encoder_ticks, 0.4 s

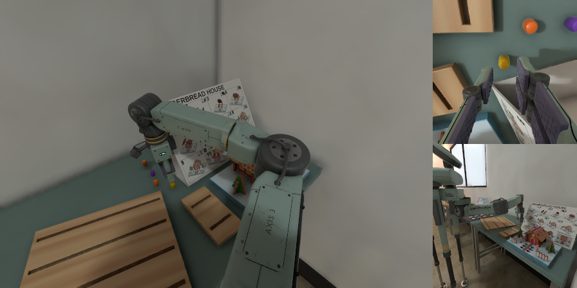R joints 43 100 -84 95 -85 99 -49, 761 22 69, 3 -11 -99, 98 20 1, 29. Torso joints 613. Base. Camera 242 -21 539, 80 -19 -57, -23 -97 0
2536,3183,1090,3125,1081,3173,1488,29,613,0,0,2048

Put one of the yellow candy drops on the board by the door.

2538,3178,1082,3131,1072,3168,1479,29,613,0,0,2048
